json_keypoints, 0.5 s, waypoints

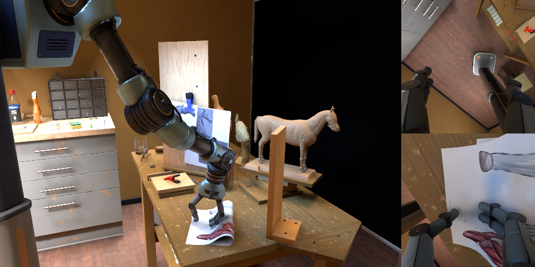R 298 -444 802, -9 22 -97, 38 -89 -24, 35, tips 0 -26 144, 12 26 145, -12 26 145. L 314 327 1377, 0 0 -100, 0 -100 0, 126, tips 0 75 145, 12 -74 147, -12 -74 147. Camera -561 -846 1353, 87 42 -25, 43 -90 -1
{"right": {"points": [309.8, -470.4, 918.3, 288.0, -419.8, 808.2, 309.0, -468.7, 795.2], "thumb": [0.0, -25.8, 143.7], "index": [11.5, 26.0, 145.1], "middle": [-11.5, 26.3, 145.0]}, "left": {"points": [313.9, 326.9, 1496.6, 313.8, 253.9, 1376.6, 313.8, 400.0, 1376.6], "thumb": [0.0, 75.2, 145.4], "index": [11.5, -74.1, 146.5], "middle": [-11.5, -74.1, 146.5]}}

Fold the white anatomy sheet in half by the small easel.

{"right": {"points": [314.4, -483.6, 913.9, 290.9, -427.8, 806.9, 311.2, -474.4, 791.3], "thumb": [0.0, -22.8, 146.0], "index": [11.5, 26.3, 148.4], "middle": [-11.5, 26.6, 148.3]}, "left": {"points": [314.4, 326.2, 1496.6, 314.2, 253.2, 1376.5, 314.2, 399.3, 1376.6]}}
